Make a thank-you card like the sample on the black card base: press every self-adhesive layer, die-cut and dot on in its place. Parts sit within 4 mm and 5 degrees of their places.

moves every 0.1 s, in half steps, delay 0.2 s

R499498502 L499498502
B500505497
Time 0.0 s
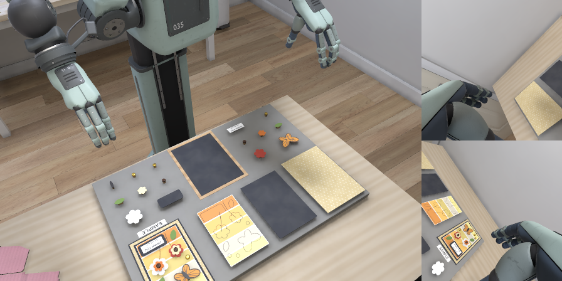C547 R447605358500600500563501422081t513490603i518589604m503590605r489590602e455528426 L551600401500600500437500578081t513510603i518411604m503411605r489410602e544532486

B501518489
L502500507 B502534478
R510494511 B503546471
B503551468
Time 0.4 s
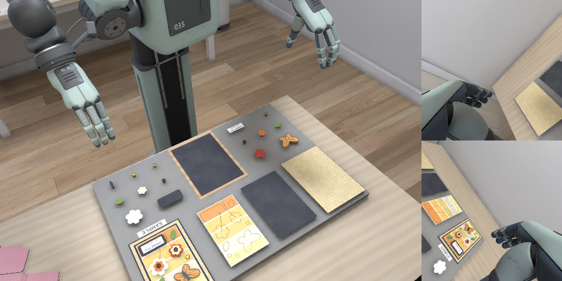C547 R447605361500600501560501420081t513490603i518589604m503590605r489590602e459528431 L552599401500600501440499580081t513510603i518411604m503411605r489410602e550532487

B502548470
B502538476
B501521486
hold
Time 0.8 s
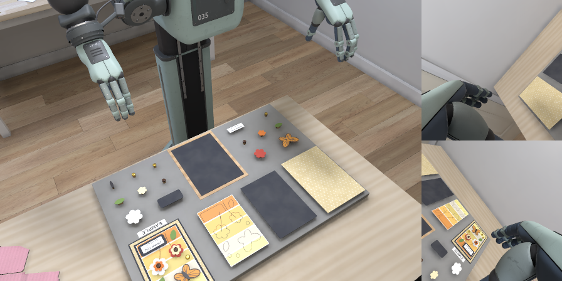C547 R455604376499600500553501415081t513490603i518589604m503590605r489590602e470528442 L563600408499600500447499585081t513510603i518411604m503411605r489410602e565532491

hold
hold
hold
hold
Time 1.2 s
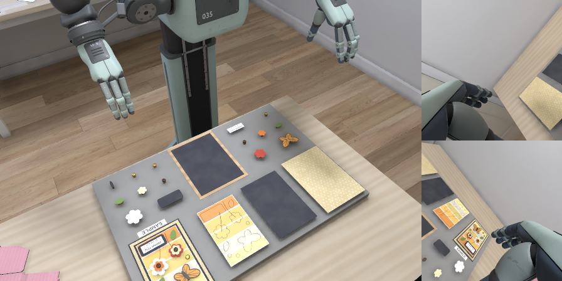C547 R453605375500600501552501415081t513490603i518589604m503590605r489590602e470528443 L561600406500600501448499585081t513510603i518411604m503411605r489410602e566532491

hold
hold
hold
hold
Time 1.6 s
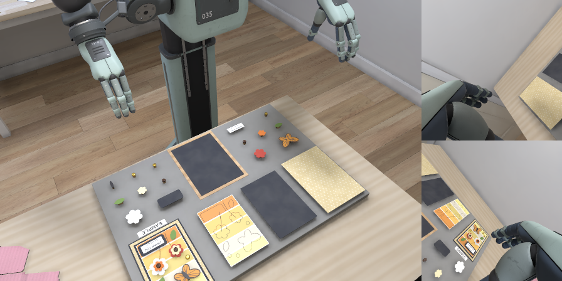C547 R454604376500600501552501415081t513490603i518589604m503590605r489590602e470528443 L562600407499600500447499585081t513510603i518411604m503411605r489410602e566532491

hold
hold
R501508504e501510498 L501508504e501510498
R501524502e501526498 L501524502e501526498
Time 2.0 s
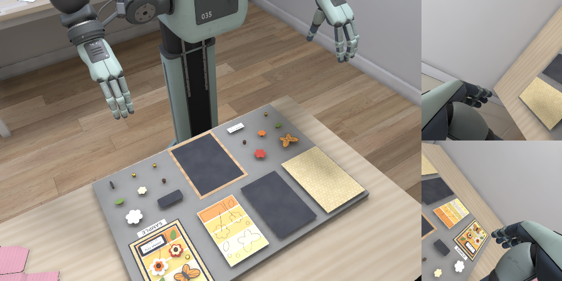C547 R454605376500600501552501415081t513490603i518589604m503590605r489590602e470528443 L562600406500600500447499585081t513510603i518411604m503411605r489410602e566532491

R499540502e501540496 L499540502e501542496
R499550502e502546494 L499552502e503548495
R499550502e502546494 L499552502e503546497
R501544502e501544496 L501544502e501544498
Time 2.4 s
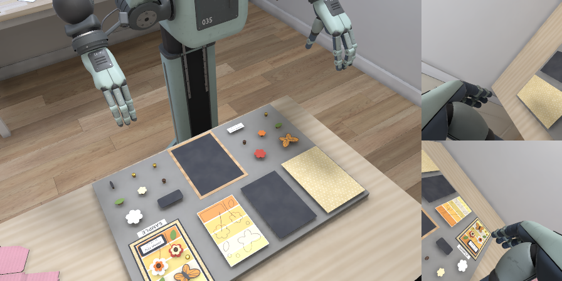C547 R454613376500600501552501415081t513490603i518589604m503590605r489590602e470535442 L562608406500600501447499585081t513510603i518411604m503411605r489410602e566539490

R501540504e501542498 L501538504e500542500
R501538504e501542498 L499538504e500542500
R499530502e501542502 L499532504e498540499
R499516502e501530504 L499516502e498530501
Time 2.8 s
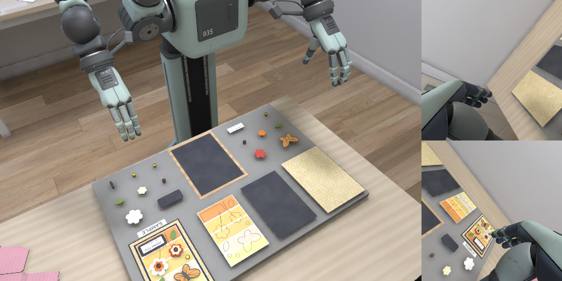C547 R454622376500600501552501415081t513490603i518589604m503590605r489590602e470544442 L562617406500600500447499585081t513510603i518411604m503411605r489410602e566548490

hold
hold
hold
hold
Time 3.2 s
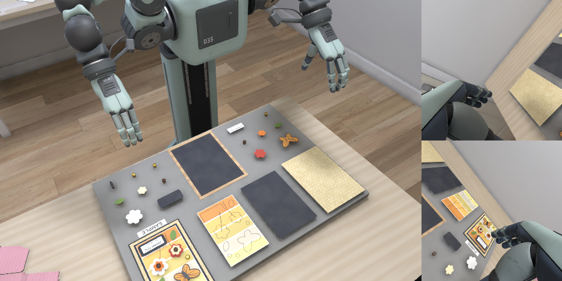C547 R454624376500600501552501415081t513490603i518589604m503590605r489590602e470547443 L562619406500600500448500585081t513510603i518411604m503411605r489410602e566552491

hold
L501500502m500503500
Li498500500m500520498r500513501
Li496500500m501543483r500537494
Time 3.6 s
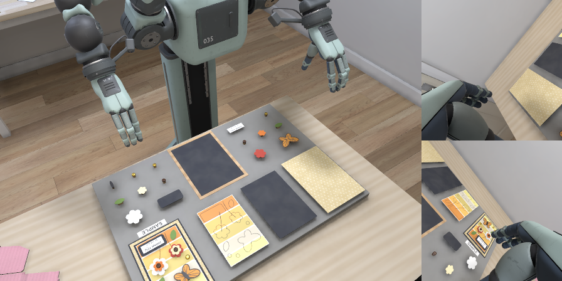C547 R454624376500600501552501415081t513490603i518589604m503590605r489590602e470547443 L562619406500600500447499585081t513510603i518411604m503411605r489410602e566552491

Li496500500m502547463r502553471
Li497500500m501530463r502541456
Lm501511477
hold
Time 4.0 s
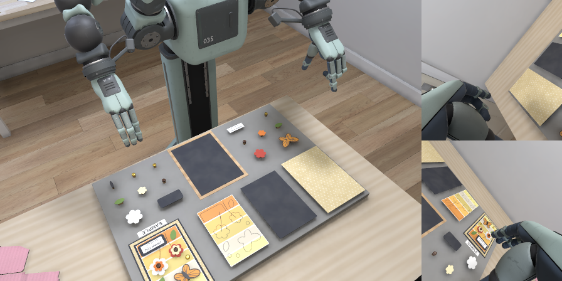C547 R454624376500600501552501415081t513490603i518589604m503590605r489590602e470547443 L562619406500600500447499585062t513510603i514411604m505461573r491463576e566552491

Lm500501495r500501494
Lr500500496
Rm500497500
Ri498500500m500480498r500487501
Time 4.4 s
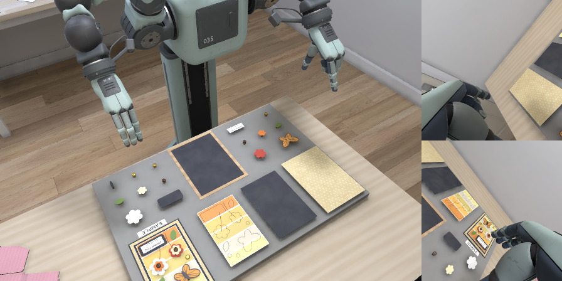C547 R454624376500600501552501415081t513490603i518589604m503590605r489590602e470547443 L562619406500600500447499585061t513511603i513411604m505463563r491467557e566552491

Ri496500500m501457483r500463494
Ri496500500m502453463r502447471
Ri497500500m501470463r502459456
Rm501489477r502483463
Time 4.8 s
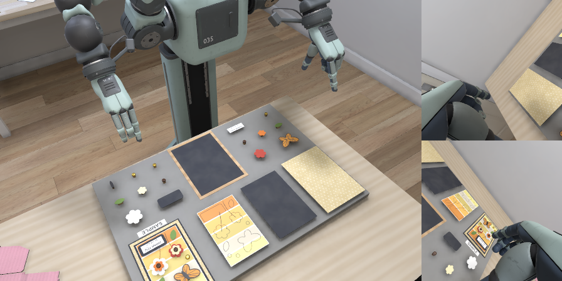C547 R454624376500600501552501415066t513490603i514589604m504548589r489552595e470547443 L562619406500600500447499585061t513511603i513411604m505464562r491467556e566552491

Rr501496482
Rm500499495r500499494
R501498502t500501500i500499500r500500496 Lt500499500i500501500
R512504501t500504501i500496501 L502506501t500496501i500504501
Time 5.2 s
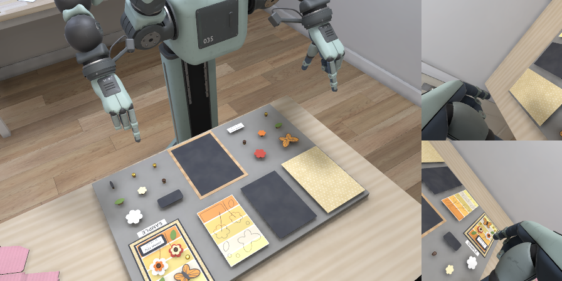C547 R454624376500600501552501415061t513489603i513589604m505537565r492533558e470547443 L562619406500600500447499585061t513511603i513411604m505464562r491467556e566552491

R529510500501500498500t500505501i500495501 L507514496499500502500t500495501i500505501
R553522496503500497500t500507501i500494501 L511524490497500503500t500493501i500506501
R574530493503500495500t500509502i500491502 L514528487497500505500t500491502i500509502r500500499
R589536491502500494500t500501500i500498500 L516534486497500505500t500499500i500502500
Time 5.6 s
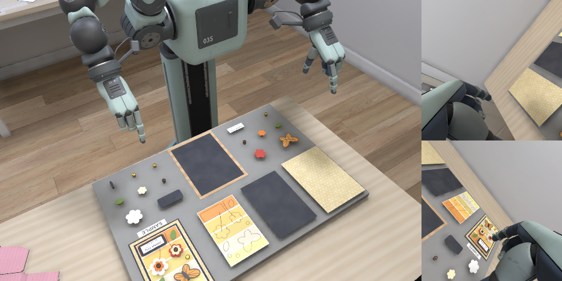C547 R460627375501600502552501415053t513495604i513583605m505537562r491534555e474549442 L563622405499600500447499585053t513505604i513417605m505464562r491467556e568553489

R595538492502500494500t500503500i500497500 L519538484497500505500t500498500i500502500
R595540492504500493500t500511501i500490501m500500498r500500498e538520496 L519546482496500507500t500490501i500509501m500500498r500499499
R595540492504500493500t500500499i500502500m501500500r500499500e515508498 L522548479496500507500t499500500i500499500m501500500r500500501
R596540490504500493500t500497499m500500501e501502498 L522550479494500507500t500502499m500500501r500500501
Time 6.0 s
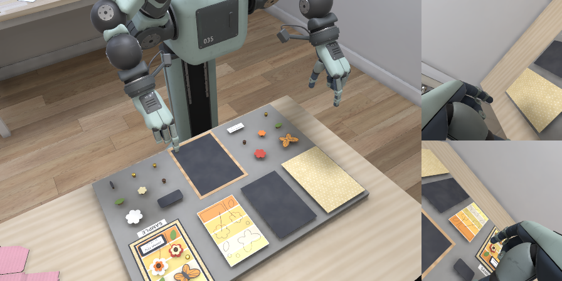C547 R479635373505600504552501415043t513501605i513577606m505537562r491534555e483553441 L567631401494600498447499585044t513500605i513422606m505464562r491466555e572558486

R596538490502500492500m500500501r500500501e494502490 L522550479494500507500m500500501
R594538490502500492500e493504481 L523550477496500507500
R595538492502500494500e493508471 L523550477496500507500
R596540490503500495500e501516467 L521552477496500507500t500501500
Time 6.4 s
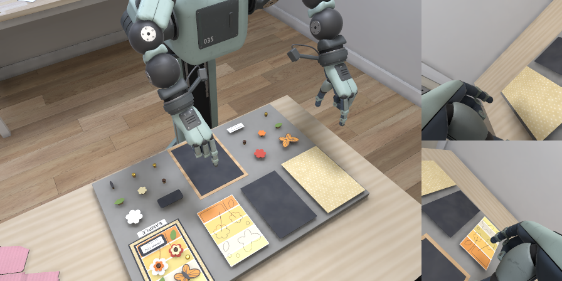C547 R499644371510599507552501415048t513498604i513581606m505537562r491534555e482554440 L572641396489599495447499585047t513501604i513420606m505464562r491466556e578565481

R595540492504500493500e508524461 L521552477494500507500
R593540492504500493500e509528457 L522552479494500507500
R594538490502500492500e519536460 L522550479494500507500
R594538490502500494500e534546466 L520546479496500507500
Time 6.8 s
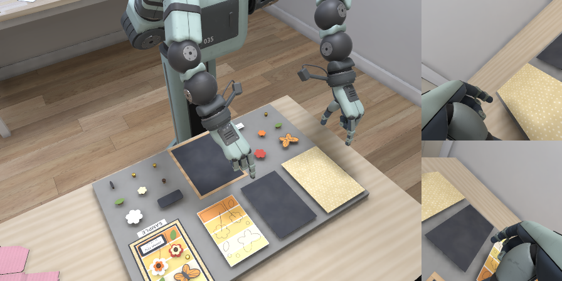C547 R520653369514598510552502415048t513498604i513581606m505537562r491534555e483558432 L576653391484598492447499585048t513502604i513420606m505464562r491466556e583573477

R593540492503500495500e536550466 L518544480497500505500
R589538493504500493500e525550461 L517536484497500505500
R581536491502502492500e524552463 L512530487
R564528492502502494500 L509522490497500503500
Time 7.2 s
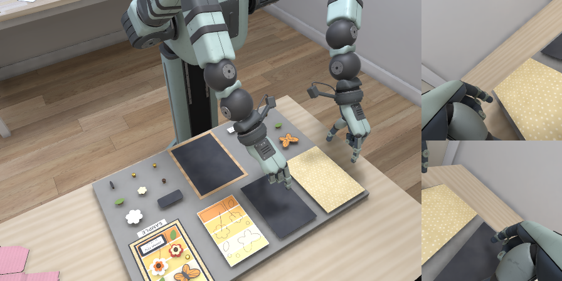C547 R540662367518597513552502415048t513498604i513581606m505537562r491534555e489567425 L581663386480597489448499585049t513502604i513420606m505464562r491466556e586581473

R544518497 L506518493
R523508500 L505510497498500501500
hold
hold
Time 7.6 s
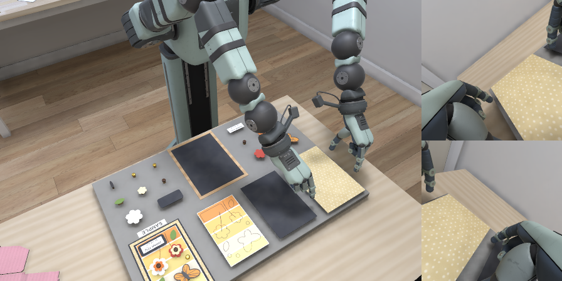C547 R551666365521597514552501414048t513498604i513581606m505537562r491534555e493573422 L582667384478597488448499585049t513502604i513420606m505464562r491466556e587584472

R498498501 L498498501
hold
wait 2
R497498503 L497496503
hold
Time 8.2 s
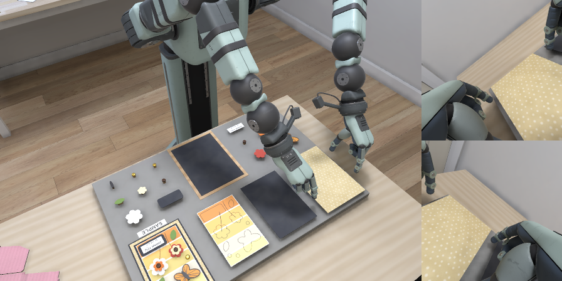C547 R551666365521597514552501414048t513498604i513581606m505537562r491534555e493574422 L583667384478597488448499585049t513502604i513420606m505464562r491466556e587584472

hold
hold
R498512501 L499512502
R497526503 L502524501
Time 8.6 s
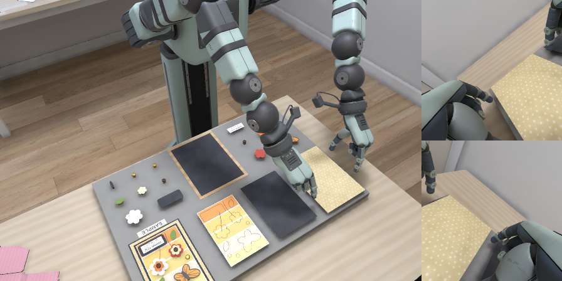C547 R551666366521597514552501414048t513498604i513581606m505537562r491534555e493573422 L582667384478597488448499585049t513502604i513420606m505464562r491466556e587584472

R499530504 L500528500
R501522502500498500500 L498522499
R501514504 L496514501
R501508504 L496506501
